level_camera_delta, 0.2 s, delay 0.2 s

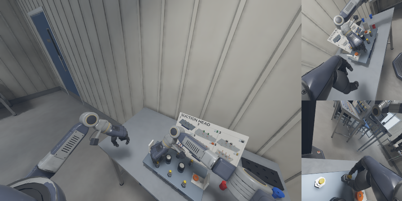R 41 644 316, 0 100 0, -94 0 -34, 4, tips 14 32 124, 16 57 126, 7 45 63, -10 43 56, -22 42 51. L -165 523 355, 0 100 0, -96 0 -27, 22, tips 15 -21 124, 15 -73 125, 6 -43 74, -10 -40 66, -21 -39 60. Base. Camera 765, 0 54 84, 100 0 0

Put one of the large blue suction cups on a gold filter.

R514436495500512500528t500479500i499523499m500499507r500498506l500499503 L500500500500500500499t500500500i500500500m500500500r500500500l500500500 B500500500
